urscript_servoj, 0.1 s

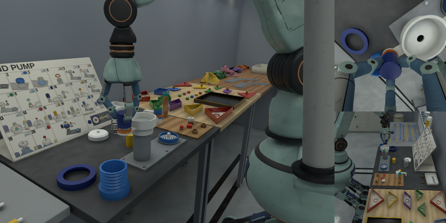R joints -37 14 112 -7 47 -164, 327 261 168, -1 0 -100, -90 -44 1, 29, tips 0 -22 145, 19 12 146, -19 12 146. Torso joints 213. Base. Camera -79 701 376, 50 -81 -31, -84 -54 4
servoj([-0.6532, 0.2366, 1.9542, -0.1303, 0.8239, -2.8647])
rq_move(203)
set_thumb([0.000, -0.022, 0.145])
set_index([0.019, 0.012, 0.146])
set_middle([-0.019, 0.012, 0.146])
set_torso([0.213])
set_base([0.000, 0.000, 0.0000])

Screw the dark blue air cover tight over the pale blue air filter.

servoj([-0.6520, 0.2469, 1.9594, -0.1318, 0.8082, -2.8286])
rq_move(192)
set_thumb([0.000, 0.016, 0.117])
set_index([-0.025, -0.015, 0.099])
set_middle([0.027, -0.015, 0.097])
